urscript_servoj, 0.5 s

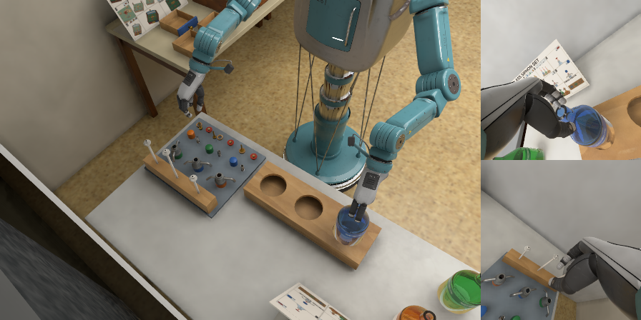R joints 71 -1 -39 45 17 -69 30, 692 -89 1078, 5 0 -100, 100 -2 5, 12, tips 15 28 125, 15 66 126, 6 44 74. L joints 34 41 -16 77 27 -66 26, 569 466 976, 2 2 -100, -93 -37 -3, 42, tips 15 -18 124, 24 -75 126, 6 -76 125. Torso joints 419. Base. Camera 1071 625 1896, -35 -46 -82, -72 69 -9
servoj([1.2311, -0.0182, -0.6840, 0.7817, 0.2957, -1.2008, 0.5302]) # right
rq_move(223) # right
set_thumb([0.015, 0.028, 0.125]) # right
set_index([0.015, 0.066, 0.126]) # right
set_middle([0.006, 0.044, 0.074]) # right
servoj([0.6007, 0.7129, -0.2717, 1.3411, 0.4685, -1.1564, 0.4578]) # left
rq_move(143) # left
set_thumb([0.015, -0.018, 0.124]) # left
set_index([0.024, -0.075, 0.126]) # left
set_middle([0.006, -0.076, 0.125]) # left
set_torso([0.419])
set_base([0.000, 0.000, 0.0000])

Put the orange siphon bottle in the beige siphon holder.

rq_move(222) # right
set_thumb([0.015, 0.027, 0.125]) # right
set_index([0.015, 0.067, 0.126]) # right
set_middle([0.006, 0.043, 0.074]) # right
servoj([0.6381, 0.7398, -0.2582, 1.3988, 0.4944, -1.2450, 0.4546]) # left
set_index([0.024, -0.075, 0.125]) # left
